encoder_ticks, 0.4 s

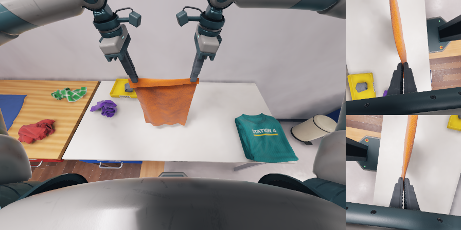R joints 111 32 -95 115 110 -83 -9, 512 -84 1308, 0 11 -99, 100 0 0, 4. L joints 102 42 -83 118 106 -93 -12, 510 159 1306, 0 -11 -99, -100 -1 0, 4. Torso joints 915. Base. Head 0 57. Camera 126 1 1627, 54 0 -84, 0 -100 0
3313,2415,968,3351,3297,1109,1944,4,3207,2529,1103,3388,3257,994,1908,4,915,0,0,2048,2048,2700

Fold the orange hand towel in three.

3311,2415,966,3354,3293,1112,1948,0,3204,2529,1102,3391,3253,996,1912,0,870,0,0,2048,2048,2699
